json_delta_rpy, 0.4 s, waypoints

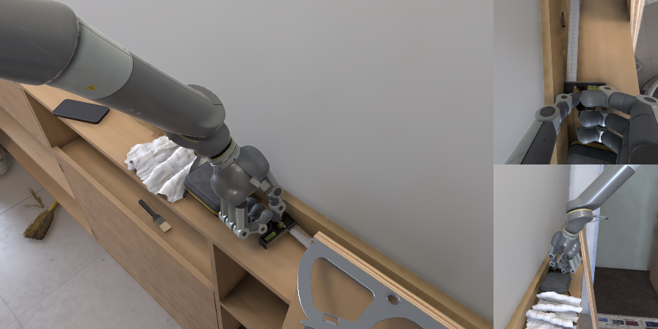R 87 667 40, 35 35 -87, 1 -93 -37, 0, tips 0 -4 181, 30 14 132, 0 15 132, -30 14 132. Camera 433 315 683, -54 45 -71, 64 77 0

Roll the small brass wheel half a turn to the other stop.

{"arm": {"position": {"x": 2.7, "y": 0.0, "z": 6.0}, "rotation": {"roll": 1.5, "pitch": 14.6, "yaw": 0.6}, "thumb": {"thumb_x": 0.0, "thumb_y": 2.6, "thumb_z": -4.8}, "index": {"index_x": 0.0, "index_y": 0.1, "index_z": -0.1}, "middle": {"middle_x": 0.0, "middle_y": 0.2, "middle_z": 0.2}, "ring": {"ring_x": 0.0, "ring_y": 0.1, "ring_z": -0.1}}}
